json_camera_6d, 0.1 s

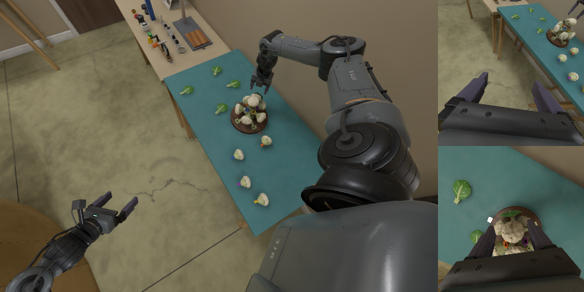R 213 -304 960, 5 28 96, 91 38 -16, 67. L -348 188 641, 19 -39 90, 98 14 -14, 94. Base. Camera 918, 0 -41 -91
{"right": {"position": [0.213, -0.304, 0.960], "rotation": [0.405, -0.882, 0.241, 0.913, 0.376, -0.161], "gripper": 0.067}, "left": {"position": [-0.348, 0.188, 0.641], "rotation": [0.073, -0.911, -0.406, 0.980, 0.142, -0.142], "gripper": 0.094}, "base": [0.000, 0.000, 0.000]}

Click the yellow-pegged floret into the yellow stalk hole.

{"right": {"position": [0.220, -0.304, 0.927], "rotation": [0.278, -0.916, 0.290, 0.960, 0.260, -0.100], "gripper": 0.067}, "left": {"position": [-0.347, 0.188, 0.642], "rotation": [0.073, -0.911, -0.406, 0.980, 0.142, -0.142], "gripper": 0.094}, "base": [0.000, 0.000, 0.000]}
